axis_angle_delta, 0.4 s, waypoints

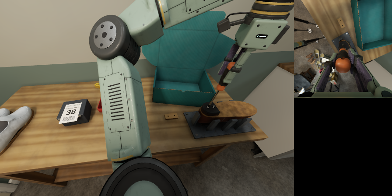R 507 -282 309, 2 -2 -100, 90 -43 3, 31. Base. Head -4 46. Camera 236 -5 499, 69 -5 -72, -7 -100 0

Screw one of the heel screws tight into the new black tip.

position: 0.0 0.0 -0.5; rotation: 0.18 -0.50 -0.85 0.2; gripper: 2.2
base: 0.0 0.0 0.0
head: -0.2 -0.1
